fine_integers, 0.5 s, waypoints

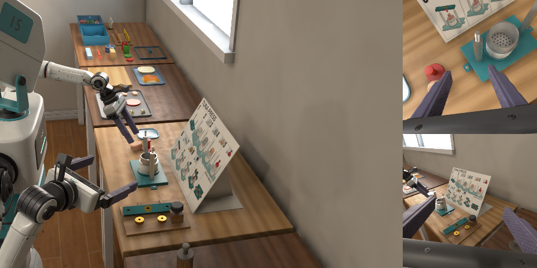R 346 -249 1255, 56 80 -23, 77 -60 -21, 128. L 424 479 978, 49 -13 -86, -29 -96 -2, 69. Base. Camera 368 -1322 1926, 16 87 -46, 99 -15 6
34622,-24874,125518,-18973,-7432,-13439,12800,42353,47911,97832,29436,-4451,8001,6860,0,0,0

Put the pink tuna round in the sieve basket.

34639,-24855,125512,-18983,-7433,-13437,12800,41599,57612,95997,26099,-11424,8750,7610,0,-1,3
